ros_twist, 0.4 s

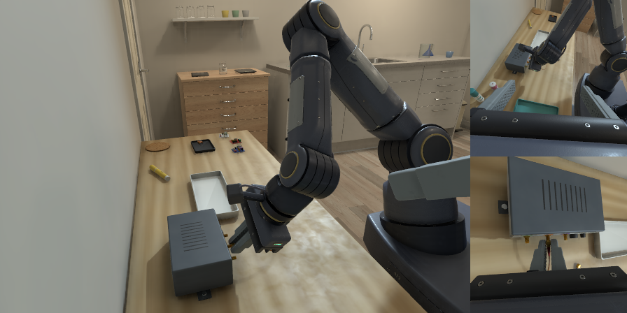R 473 -188 48, 40 -42 -81, -4 -90 44, 7. L 375 112 332, 2 -83 -56, -99 -8 8, 110. Camera 606 258 431, -27 -88 -39, -95 30 -3

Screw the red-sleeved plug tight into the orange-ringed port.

right_twist: {linear: {x: -0.004, y: -0.004, z: -0.003}, angular: {x: 1.46, y: -0.05, z: 0.01}}
right_gripper: {position: 0.000}
left_twist: {linear: {x: 0.001, y: -0.001, z: 0.000}, angular: {x: 0.00, y: 0.00, z: 0.00}}
left_gripper: {position: 0.110}
